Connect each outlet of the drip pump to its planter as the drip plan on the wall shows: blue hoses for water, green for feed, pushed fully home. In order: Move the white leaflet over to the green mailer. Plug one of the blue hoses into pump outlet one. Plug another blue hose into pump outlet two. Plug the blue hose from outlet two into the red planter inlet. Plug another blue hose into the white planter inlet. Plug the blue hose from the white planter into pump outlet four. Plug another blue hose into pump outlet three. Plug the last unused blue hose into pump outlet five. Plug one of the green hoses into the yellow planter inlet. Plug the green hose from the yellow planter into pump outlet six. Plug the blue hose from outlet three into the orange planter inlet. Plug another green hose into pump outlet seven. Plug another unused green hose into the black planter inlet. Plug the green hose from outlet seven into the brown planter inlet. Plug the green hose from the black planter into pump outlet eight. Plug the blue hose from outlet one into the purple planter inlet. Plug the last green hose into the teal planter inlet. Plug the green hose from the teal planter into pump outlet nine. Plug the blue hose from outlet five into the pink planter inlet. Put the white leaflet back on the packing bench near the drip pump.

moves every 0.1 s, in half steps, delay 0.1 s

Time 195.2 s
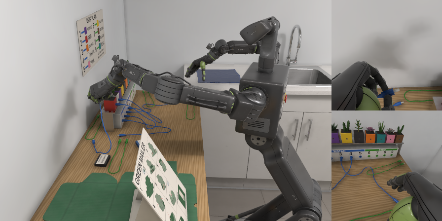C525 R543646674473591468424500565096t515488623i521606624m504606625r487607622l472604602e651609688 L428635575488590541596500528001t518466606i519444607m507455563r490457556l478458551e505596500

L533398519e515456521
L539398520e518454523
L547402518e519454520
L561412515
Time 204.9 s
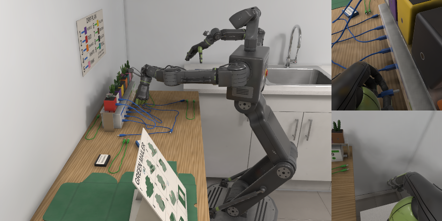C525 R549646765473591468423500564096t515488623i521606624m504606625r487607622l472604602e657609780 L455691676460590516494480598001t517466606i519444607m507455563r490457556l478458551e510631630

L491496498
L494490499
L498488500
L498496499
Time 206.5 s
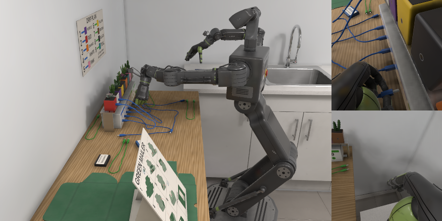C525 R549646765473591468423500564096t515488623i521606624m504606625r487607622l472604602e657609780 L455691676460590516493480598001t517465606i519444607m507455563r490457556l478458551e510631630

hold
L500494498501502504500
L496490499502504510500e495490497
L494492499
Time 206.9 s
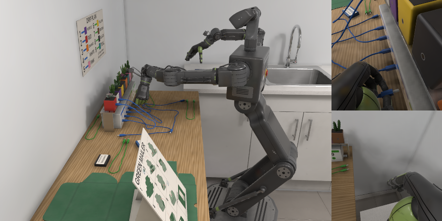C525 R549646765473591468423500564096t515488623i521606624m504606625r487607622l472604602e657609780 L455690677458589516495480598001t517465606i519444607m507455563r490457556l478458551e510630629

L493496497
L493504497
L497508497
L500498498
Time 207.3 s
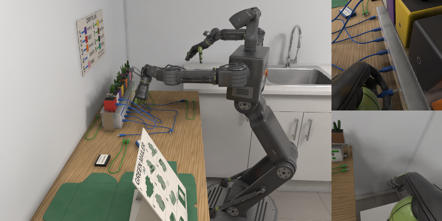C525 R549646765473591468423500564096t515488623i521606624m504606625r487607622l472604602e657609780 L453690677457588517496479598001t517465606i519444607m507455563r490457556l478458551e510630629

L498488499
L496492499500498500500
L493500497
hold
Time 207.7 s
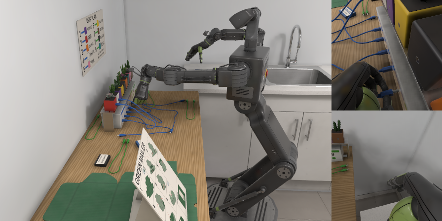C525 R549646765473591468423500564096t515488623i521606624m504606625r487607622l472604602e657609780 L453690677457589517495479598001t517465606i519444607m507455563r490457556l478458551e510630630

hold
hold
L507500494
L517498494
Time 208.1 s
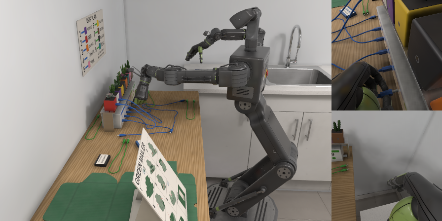C525 R549646765473591468423500564096t515488623i521606624m504606625r487607622l472604602e657608780 L453690677456588517495479598001t516465606i519444607m507455563r490457556l478458551e510630630

L516498496500502500500
hold
hold
hold
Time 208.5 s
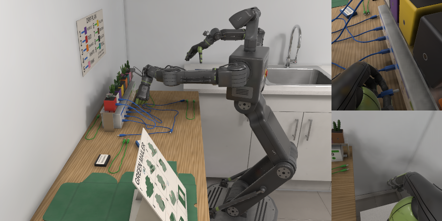C525 R549646765473591468423500564096t515488623i521606624m504606625r487607622l472604602e657609780 L455690677456588517496479598001t517465606i519444607m507455563r490457556l478458551e510630628

L499506494501502496500
L494514491500504492500
L490510492
L491500496500502498500
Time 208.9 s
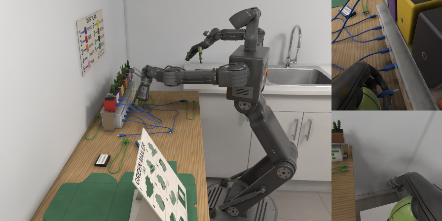C525 R549646765473591468423500564096t515488623i521606624m504606625r487607622l472604602e657609780 L454692676460590518497480598001t517465606i519444607m507455563r490457556l478458551e510631628

L496492499
L499488502
L500496498
L499506494
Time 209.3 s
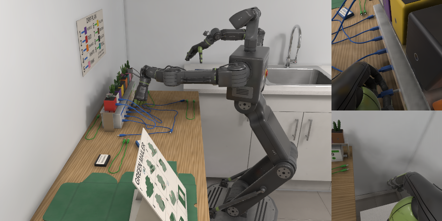C525 R549646765473591468423500564096t515488623i521606624m504606625r487607622l472604602e657609780 L453691676460590518498480598001t517465606i519444607m507455563r490457556l478458551e510631629

L495504495500498500500
L495496497
L498494499
hold
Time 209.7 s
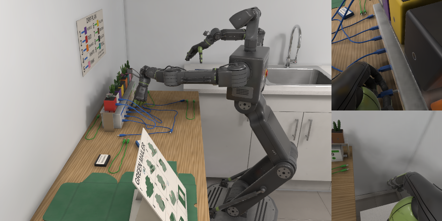C525 R549646765473591468423500564096t515488623i521606624m504606625r487607622l472604602e657609780 L453692676460590517497480598001t517465606i519444607m507455563r490457556l478458551e510631630

L497496497
hold
Lt503487493i503512492
L493494497t504480488i504518487m500500501r500500501
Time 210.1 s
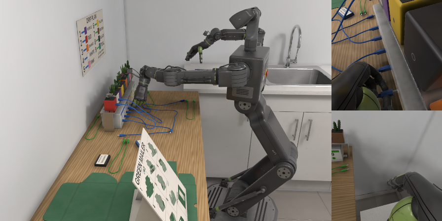C525 R549646765473591468423500564096t515488623i521606624m504606625r487607622l472604602e657609780 L453692676460590517497480598001t516465606i519444607m507455563r490457556l478458551e510631630

L489494498t504478486i505521485
L487494499t504477485i505522484
L487496499r500500499
L485496497m500500499
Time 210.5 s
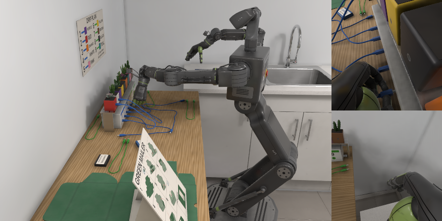C525 R549646765473591468423500564096t515488623i521606624m504606625r487607622l472604602e657608780 L451692677461590517497480598000t516465606i519444607m507455563r490457557l478458551e511631632

L483494498
L481494498
L479492499
L485492499
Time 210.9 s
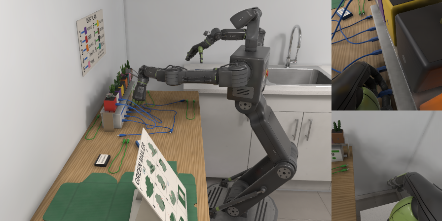C525 R550646765473591468423500564096t515488623i521606624m504606625r487607622l472604602e657608780 L450691677461590517497480598000t515464606i519443608m507455562r490457556l478458551e512631634

L485490499
hold
L488490501
L493492497500506502500
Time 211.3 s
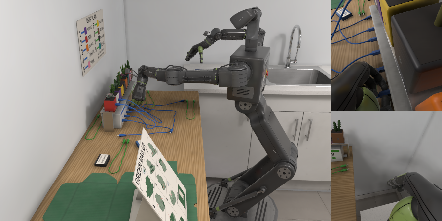C525 R550646765473591468423500564096t515488623i521606624m504606625r487607622l472604602e657608780 L450691677461590517496480598000t514464605i518443608m507455562r490457556l478458551e512631634

L503494495500510502500t505483490i504518489
L503494495500508502500t501494497i501507497
Lt499501500i500499500
Lt499503500i500497500
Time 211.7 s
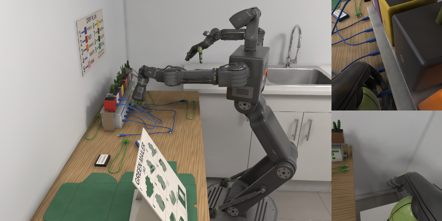C525 R549646766473591468423500564096t515488623i521606624m504606625r487607622l472604602e657608780 L450691677461590519501480598001t516465606i518443608m507455562r490457556l478458551e510631630

Lt499505499i499495499
Lt501506500i499493499m500501505r500502504l500502504
Lt502503500i499495500m500502507r500501504l500501503
Li500498500m500501509r500502507l501502506
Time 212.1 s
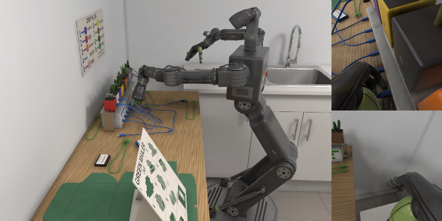C525 R549646766473591468423500564096t515488623i521606624m504606625r487607622l472604602e657609780 L450691677461590519502480598009t515471606i518436607m507456565r490458558l478460553e510631630

L503496495m500500506
L507494496500504502500t501499500m500499504r500500503l500500503
L514490497501508504500r500500502l500500502
L516488496501508504500r500500502l500500502
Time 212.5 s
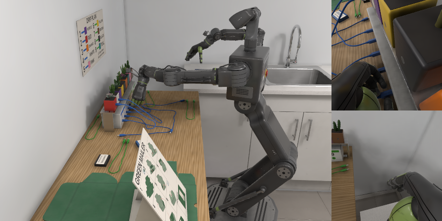C525 R549646765473591468423500564096t515488623i521606624m504606625r487607622l472604602e657609780 L451690677460590520504480598009t517470606i518436607m507457573r490459564l478460558e509630628

L514488497501508504500m500500501
L510492498r500500501
L503494497
Le501492504
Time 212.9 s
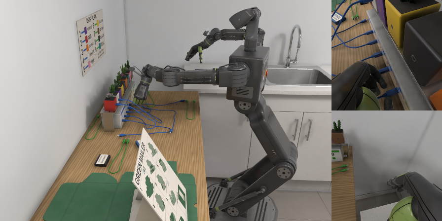C525 R549646765473591468423500564096t515488623i521606624m504606625r487607622l472604602e657609780 L453688677459589522508480598009t517470606i518436607m507456574r490460566l478461559e509629625

hold
L501498498
L505498497500502500500
L525484494500508500500
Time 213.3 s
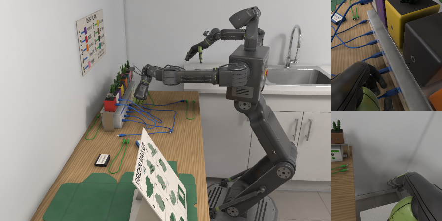C525 R549646765473591468423500564096t515488623i521606624m504606625r487607622l472604602e657609780 L453688677459589522509480598009t517470606i518436607m507456574r490460566l478461559e509628624

L548472493498516500500
L560468492495526503500
L562470492491536504500
L560472492489540505500e495474460
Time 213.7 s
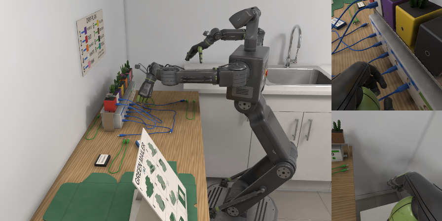C525 R549646765473591468423500564096t515488623i521606624m504606625r487607622l472604602e657609780 L463683676461589526524483596009t517470606i518436607m507456574r490460566l479461559e507624615

L558476493489542505500e498470464
L556476493489542505500
L555476491487542505500
L555474491487542507500
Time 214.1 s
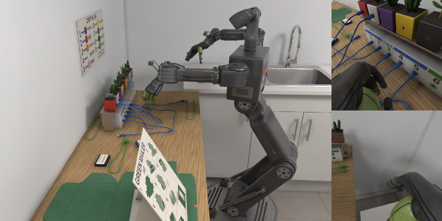C525 R549647765473591468423500564096t515488623i521606624m504606625r487607622l472604602e657609780 L476678675466590529553492584009t517470606i518436607m507456574r490460566l479461559e506619607

L552478492489538505500
L534486496494522501500
L512494497498508500500
hold
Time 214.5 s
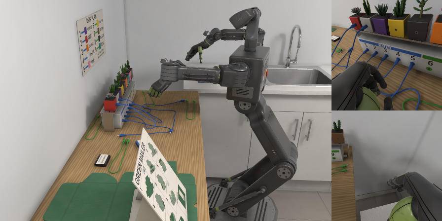C525 R549646765473591468423500564096t515488623i521606624m504606625r487607622l472604602e657609780 L485674674470590531571499571009t517470606i518436607m507456574r490460566l479461559e507616604

hold
B500500499
B499496491
B496490475
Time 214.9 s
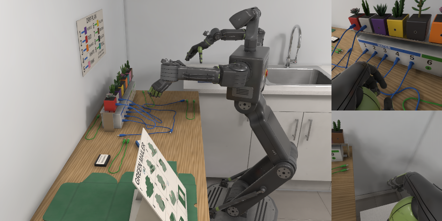C525 R550646766473591468423500564096t515488623i521606624m504606625r487607622l472604602e658609780 L485674674470590531571500570009t517470606i518436607m507456574r490460566l479461559e506616605

B494484458
B492479445
B491475437
B490474434
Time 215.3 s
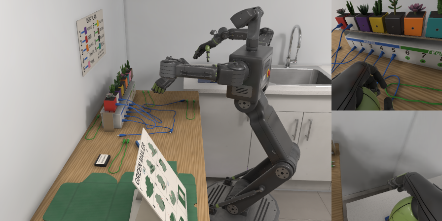C525 R571646779469591472433500574096t515488623i521606624m504606625r487607622l472604602e684609778 L494674697475590535580499560009t517470606i518436607m507456574r490460566l479461559e507616629

B490476437
B492479445
B494484459
B496491475
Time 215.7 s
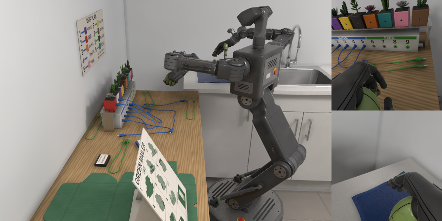C525 R603646793464591478447500585096t515488623i521606624m504606625r487607622l472604602e711608772 L513674726481590538589500545009t517470606i518436607m507456574r490460566l479461559e512616654

hold
hold
hold
hold
